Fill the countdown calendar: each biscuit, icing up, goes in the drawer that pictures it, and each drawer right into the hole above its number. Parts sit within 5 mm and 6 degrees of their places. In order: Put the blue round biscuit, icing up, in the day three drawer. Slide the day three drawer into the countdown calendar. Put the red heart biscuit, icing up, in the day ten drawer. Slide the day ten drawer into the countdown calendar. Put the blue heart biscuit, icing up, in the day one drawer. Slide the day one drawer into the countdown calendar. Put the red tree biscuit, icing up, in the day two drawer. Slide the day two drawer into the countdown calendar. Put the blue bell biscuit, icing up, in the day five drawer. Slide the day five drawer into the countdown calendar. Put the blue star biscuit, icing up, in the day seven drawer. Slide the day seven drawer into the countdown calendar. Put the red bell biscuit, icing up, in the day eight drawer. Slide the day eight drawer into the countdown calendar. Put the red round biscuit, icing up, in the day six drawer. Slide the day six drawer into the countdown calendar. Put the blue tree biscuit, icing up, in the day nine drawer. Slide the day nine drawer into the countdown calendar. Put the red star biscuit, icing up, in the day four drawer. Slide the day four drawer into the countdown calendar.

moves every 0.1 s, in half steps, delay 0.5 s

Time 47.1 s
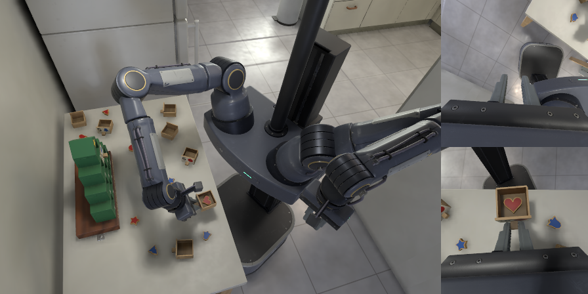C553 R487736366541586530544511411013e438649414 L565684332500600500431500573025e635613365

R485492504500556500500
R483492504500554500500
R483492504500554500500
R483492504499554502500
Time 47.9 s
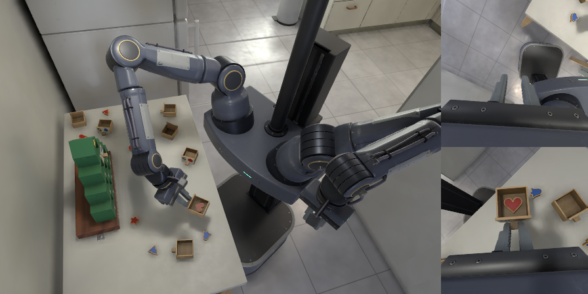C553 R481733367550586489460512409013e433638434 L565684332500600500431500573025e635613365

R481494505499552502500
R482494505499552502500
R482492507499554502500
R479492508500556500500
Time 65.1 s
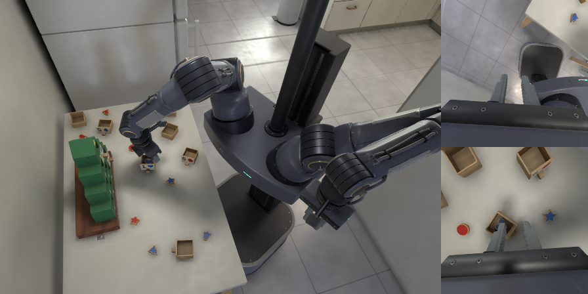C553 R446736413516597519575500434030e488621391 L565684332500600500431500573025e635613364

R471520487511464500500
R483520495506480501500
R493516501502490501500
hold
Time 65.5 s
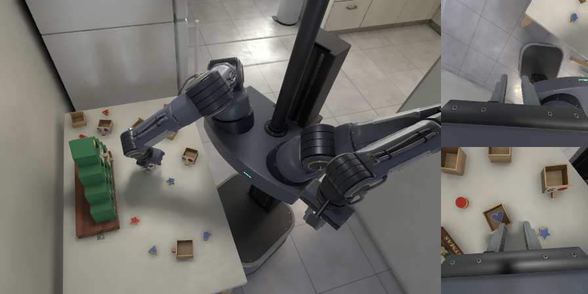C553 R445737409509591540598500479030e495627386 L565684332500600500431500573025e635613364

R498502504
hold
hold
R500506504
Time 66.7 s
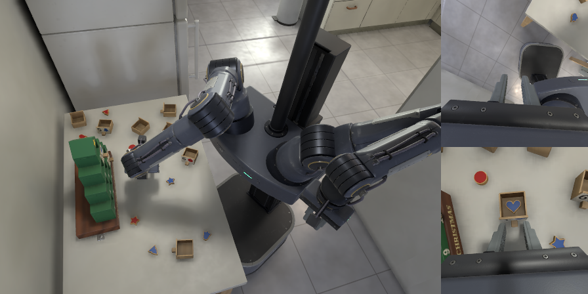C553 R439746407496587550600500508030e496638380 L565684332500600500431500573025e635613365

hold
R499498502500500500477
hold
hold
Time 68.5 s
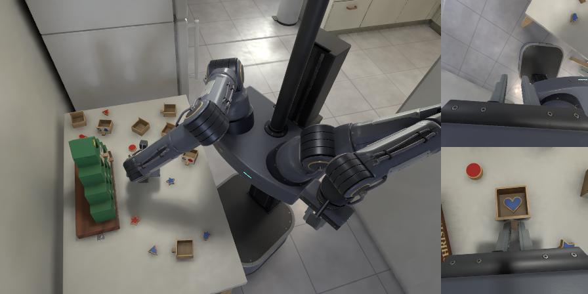C553 R439753408496587550600500508013e493644378 L565684332500600500431500573025e635613365

R500436500502484490500
R500440500503474488500
R499446497503464488500
R499454497504458491500
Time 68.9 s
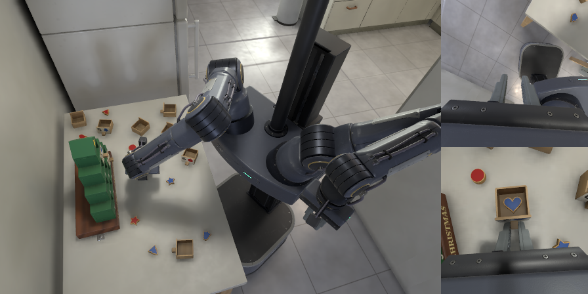C553 R439747408496587550600500509013e494641379 L565684332500600500431500573025e635613365

R497458497503452493500
R498460495502452496500
R497460492500452500500
R497460492502452501500
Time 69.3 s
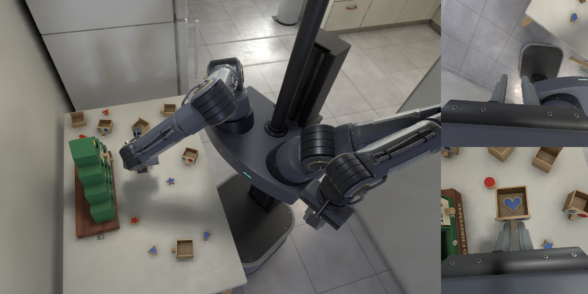C553 R439735407494587550597493523013e498631384 L565684332500600500431500573025e635613365

R497460492500452500500
R497462492500452500500
R497460492500452500500
R499460493499452502500
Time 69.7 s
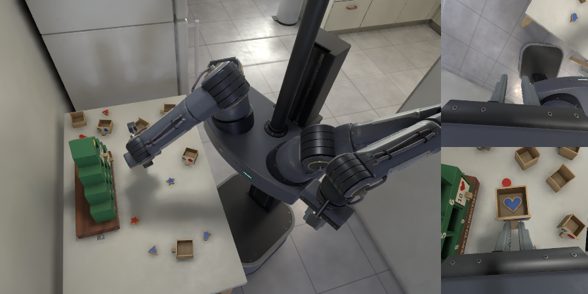C553 R438725406481586547583489555013e504621389 L565684332500600500431500573025e635613365

R500460491499452502500
R500460489499452502500
R500460491498454499500
R498460490498452499500
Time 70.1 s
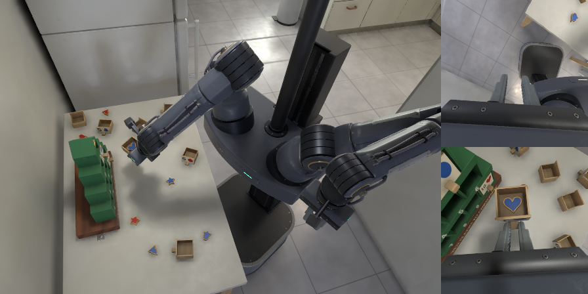C553 R437717403465586537557488582013e511612396 L565684332500600500431500573025e635613364

R498460488500452500500
R500462489499456502500
R497464488496456500500
R488470488492462499500
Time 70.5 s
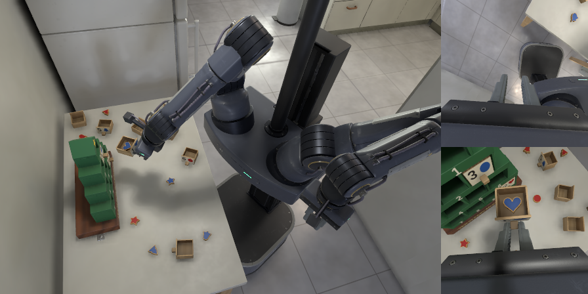C553 R437708401453586521524489596013e516603407 L565684332500600500431500573025e635613364

R479480489490472498500
R473490486488486497500
R471496487488492497500
R477500492
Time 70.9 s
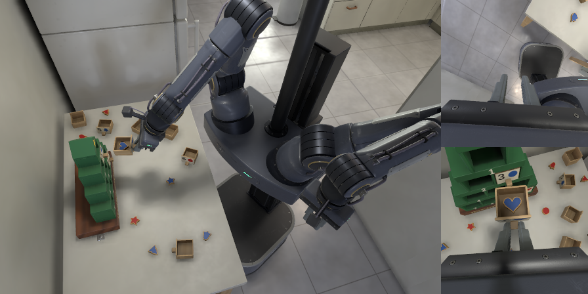C553 R437700398449586503489490599013e515594421 L565684332500600500431500573025e635613364

R485500495
hold
hold
hold
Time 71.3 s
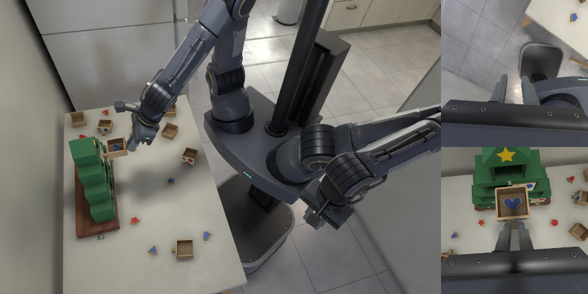C553 R432696395452587487472498596013e506589434 L565684332500600500431500573025e635613365

R497500503
R491500500
R482500497
R473500493
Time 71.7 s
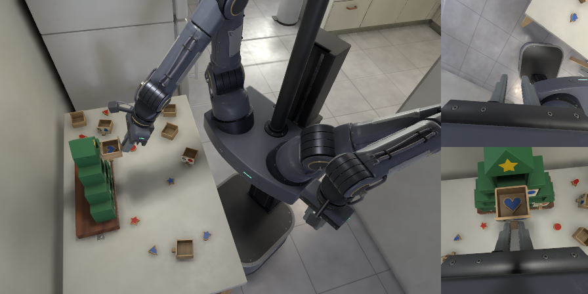C553 R430696393452587486471500596013e502589434 L565684332500600500431500573025e635613365

R463502490
R459502489
R459500489
R460498491
R466498492
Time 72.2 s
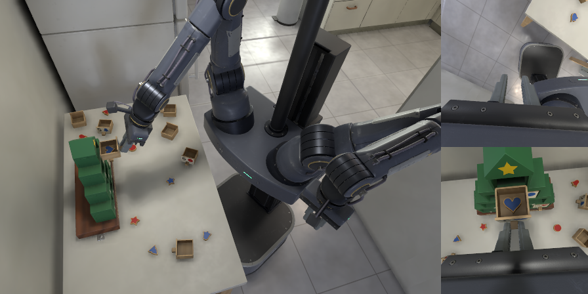C553 R428697393452587486471500596013e500590433 L565684332500600500431500573025e635613365

R475500493
R484500497
R491498500498500499512
hold
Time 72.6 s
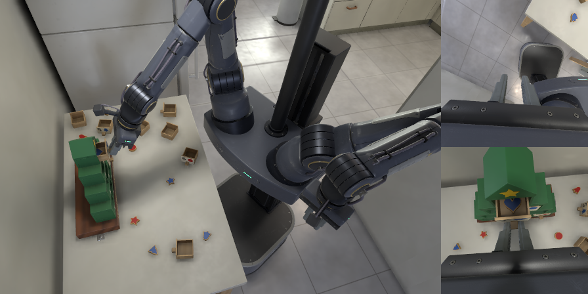C553 R419697390452587486471500596013e493591431 L565684332500600500431500573025e635613365

hold
hold
R499500502
hold
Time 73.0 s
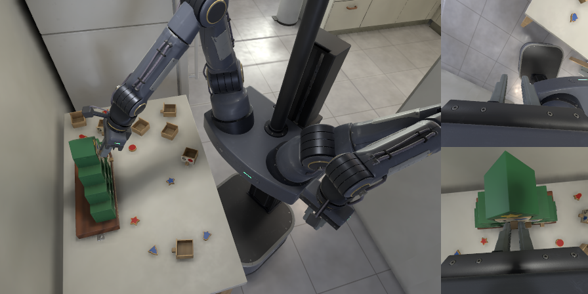C553 R414697389452587486471500596013e489593430 L565684332500600500431500573025e635613365

hold
hold
R508498506
R517494507
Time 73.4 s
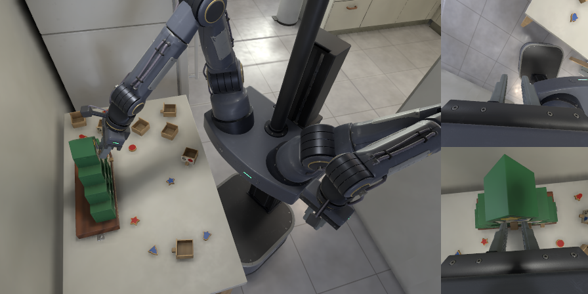C553 R413697388453587485471500596025e488593430 L565684332500600500431500573025e635613365

R529492515500498500500
R535494524500494500509
R525508539501488498500
R508524552502480494500
R488536558503474493500e440502553
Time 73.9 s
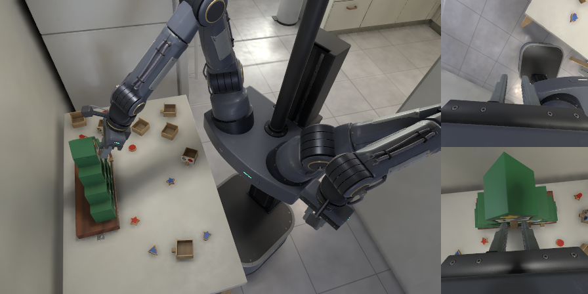C553 R414697389453587485471500596025e488593430 L565684332500600500431500573025e635613365

R471544562503470493500e428510551
R466548564506470492500e421518555
R467544562506470492500e429522558
R468540563505468493500e434524556
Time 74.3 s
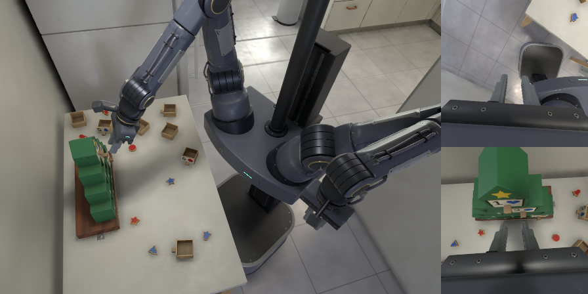C553 R419698395454587482464500593032e491590436 L565684332500600500431500573025e635613364

R467540566505466493500e440528553
R465540576508458492500e444532550
R463542584510450491500e446536549
R463540595515442491500
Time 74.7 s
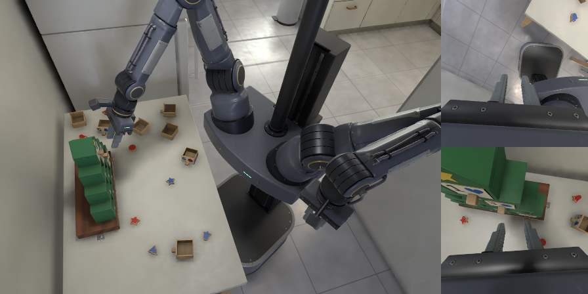C553 R414707407464590477445500583034e477592447 L565684332500600500431500573025e635613365

R462538603517436492500
R459536609518432493500
R460536611519430495500
R459536611520430500500
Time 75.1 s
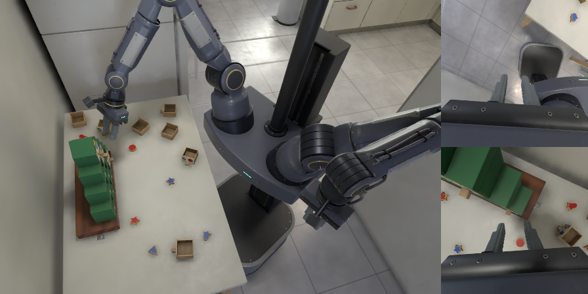C553 R406716422477593473423500564034e463598459 L565684332500600500431500573025e635613365

R457536608519432502500
R457536608518434503500
R459538604519436506500
R463538591517444507500
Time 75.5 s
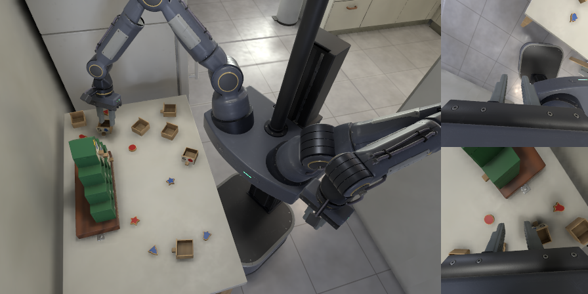C553 R397725445495598478402500521034e452607468 L565684332500600500431500573025e635613364

R471538568513456506500
R482530540507474505500
R493522517503488503500
R498512506
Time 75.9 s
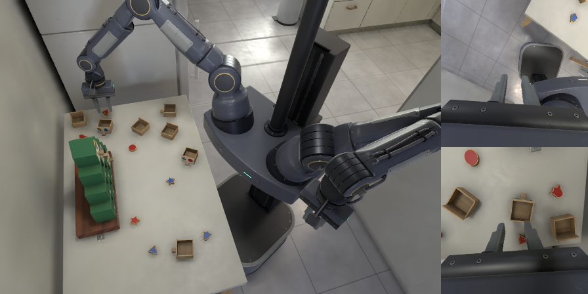C553 R388733468502600491404500471034e443618475 L565684332500600500431500573025e635613365

hold
hold
hold
hold
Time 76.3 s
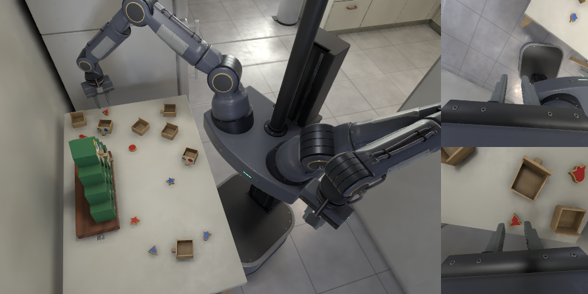C553 R383741481500600499416500445034e439627479 L565684332500600500431500573025e635613365

R503498499
R503498497
hold
R503496499
hold
R502498501
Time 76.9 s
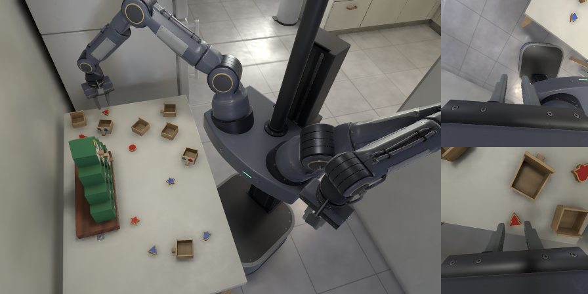C553 R382742481500600500417500445034e438628479 L565684332500600500431500573025e635613364

hold
R502506501
R500514500
R501526503
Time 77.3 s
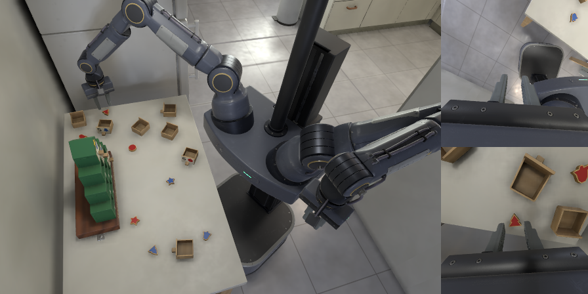C553 R383742481500600500417500445034e438627479 L565684332500600500431500573025e635613364

R501536503
R502540501
R502538501500500500497
R502526501
R502516501500500500496
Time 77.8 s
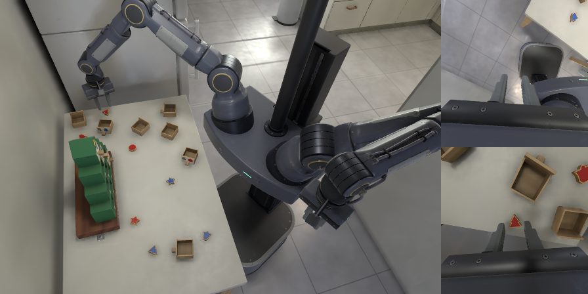C553 R383743481500600500417500445034e437629479 L565684332500600500431500573025e635613364

R502506501500500500497
hold
R503498499500500500497
hold
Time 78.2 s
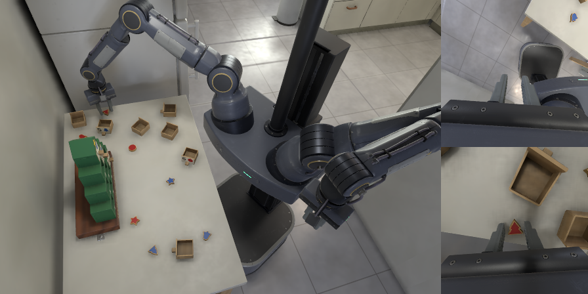C553 R382751481500600500417500445034e434634479 L565684332500600500431500573025e635613365

R502498501500500500497
hold
hold
hold
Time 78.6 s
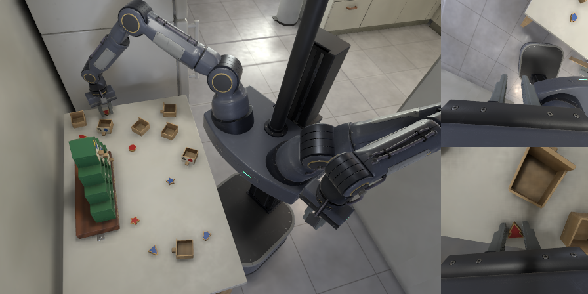C553 R382754481500600500417500445028e434636480 L565684332500600500431500573025e635613364

R503490499
R503478499
R500460500
R502444496499498502500
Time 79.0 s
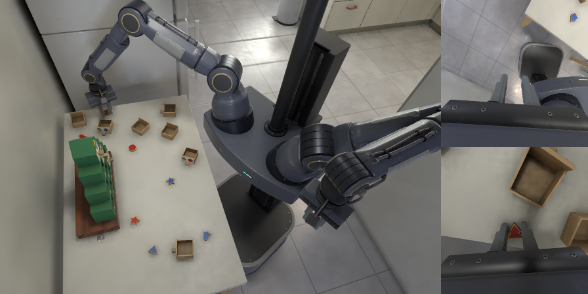C553 R382754481500600500417500445023e434636479 L565684332500600500431500573025e635613364

R514442482500496500500
R528448466500492500500
R543462442500488500500e524450469
R557478418500484500500
R566490402500480500500
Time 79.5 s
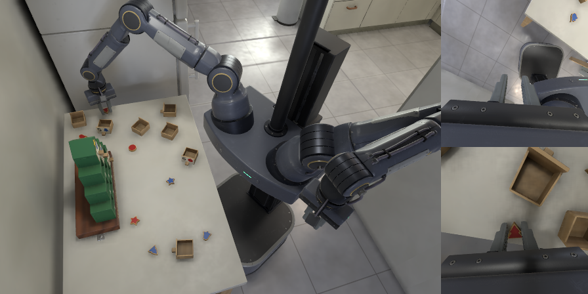C553 R382749481500600500417500445023e435633479 L565684332500600500431500573025e635613364

R573496397500478500500
R573500397500478500500
R574500395500478500500
R573498397500478500500
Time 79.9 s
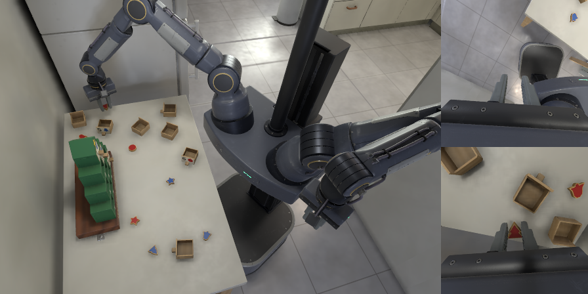C553 R388739473500600500420500440023e441622476 L565684332500600500431500573025e635613364

R573498397500478500500
R575500393500478500500
R573500397499478497500
R573498397499478497500
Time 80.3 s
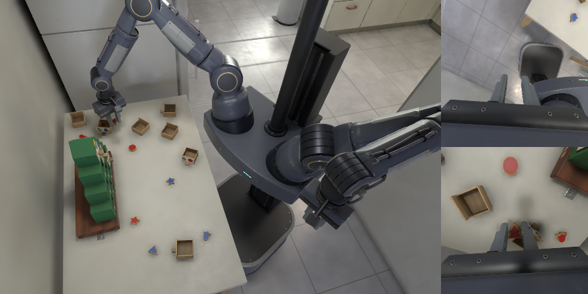C553 R403738451500600500430500428023e445615466 L565684332500600500431500573025e635613364

R574498395500478500500
R573500397500478500500e526498420
R574500395498478499500
R571498396498478499500
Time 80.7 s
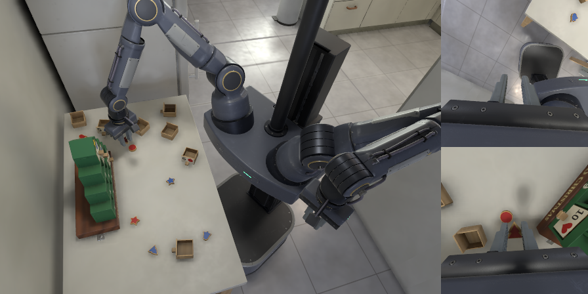C553 R418738428499600500443500418023e448611453 L565684332500600500431500573025e635613364

R574498395500478500500
R574498395500478500500
R574498395498478499500
R574498395498478499500
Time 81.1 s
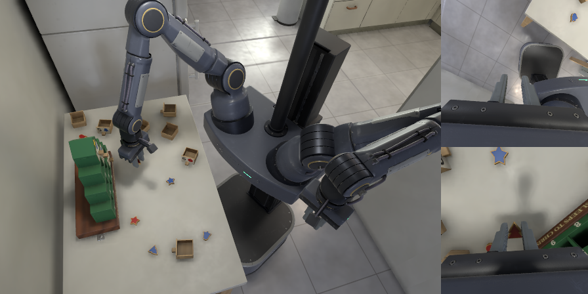C553 R434738404500600501458500409023e452610437 L565684332500600500431500573025e635613364

R574500395500478500500
R571500398500478500500
R573498397498478499500
R572500398498478499500e544534438
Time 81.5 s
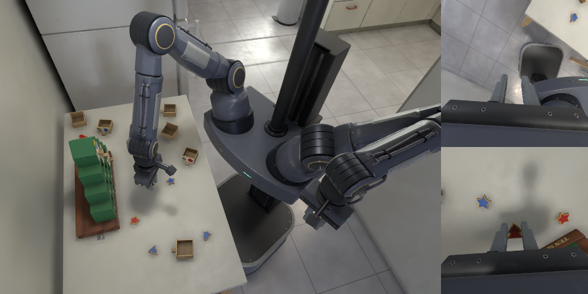C553 R448738384500600501472501404023e458612421 L565684332500600500431500573025e635613364

R567504407498480499500
R552510425498484499500
R536514446497488501500
R522516470
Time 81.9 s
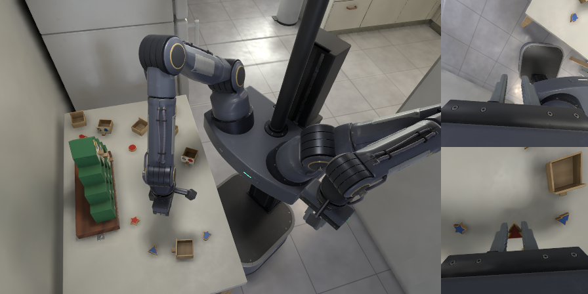C553 R466738358500600501490501400023e466618406 L565684332500600500431500573025e635613365

R509514489500496500500
hold
R499500502
hold
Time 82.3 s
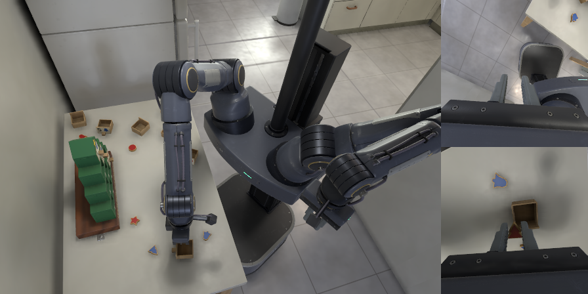C553 R480739338500600501505501400023e474626394 L565684331500600500431500573025e635613365

hold
hold
hold
R498500504
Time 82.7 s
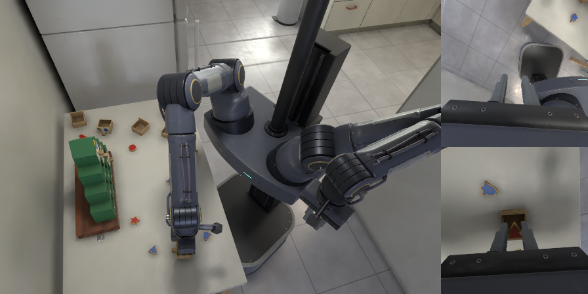C553 R483742333500600501509501400023e476630390 L565684332500600500431500573025e635613365

R498500506
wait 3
R501504503
R501512503
R500524504500502500500
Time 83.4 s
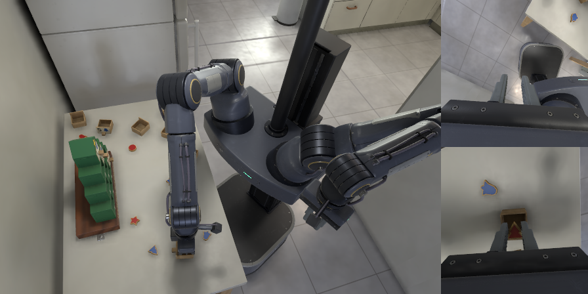C553 R482742333500600500509500400023e476630390 L565684332500600500431500573025e635613365

R498534504
R499536502
R499532502
R501520503
R501510503497500501503
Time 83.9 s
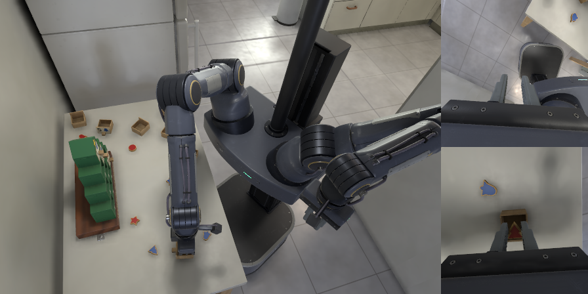C553 R482744333500600500509500400023e476631390 L565684332500600500431500573025e635613365

hold
R501500503500500500500
hold
hold
